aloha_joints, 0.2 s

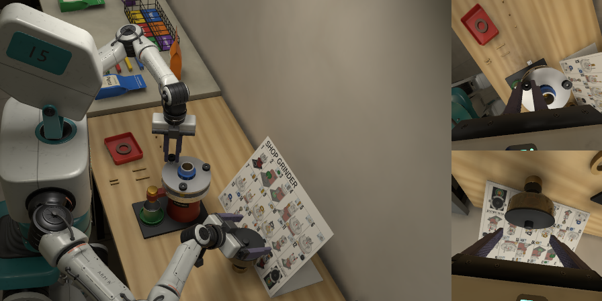R joints 74 56 -89 114 -153 41 -118, 603 -155 157, 78 33 -53, -39 92 0, 128. L joints 108 37 -95 112 -75 90 154, 397 129 220, 0 0 -100, 99 -17 0, 23. Torso joints 311. Base. Camera 171 -1042 1434, 23 68 -70, 97 -21 12
[1.880, 0.650, -1.657, 1.956, -1.304, 1.574, 2.696, 0.18, 1.284, 0.972, -1.562, 1.990, -2.673, 0.717, -2.053, 1.00, 0.311, 0.000, 0.000, 0.000]

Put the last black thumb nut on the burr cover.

[1.871, 0.650, -1.663, 1.960, -1.316, 1.566, 2.699, 0.00, 1.284, 0.972, -1.562, 1.989, -2.673, 0.717, -2.053, 1.00, 0.311, 0.000, 0.000, 0.000]
